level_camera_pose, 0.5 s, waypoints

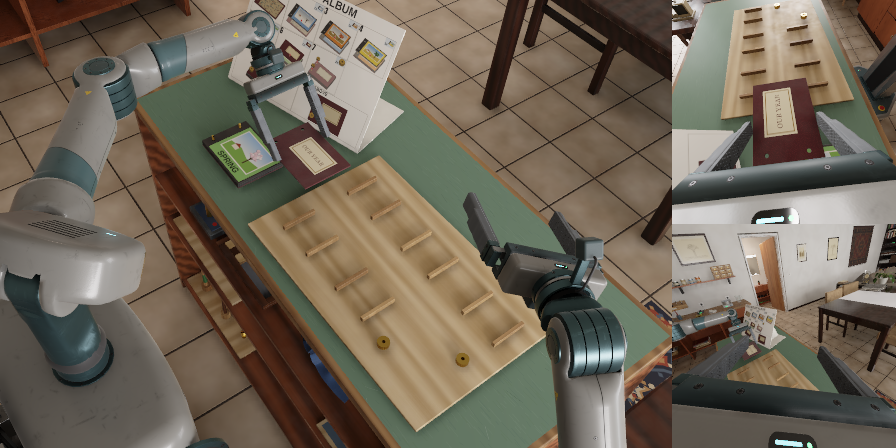R 277 751 618, -9 29 95, 96 28 0, 128. L -48 1071 1069, 38 76 -53, -81 0 -58, 119. Camera 1159, 2 78 62, 100 -3 0
R569688404491529595596528500128 L488768517538576447419500442119

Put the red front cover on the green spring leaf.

R569688405 L457770530538576447419500442111
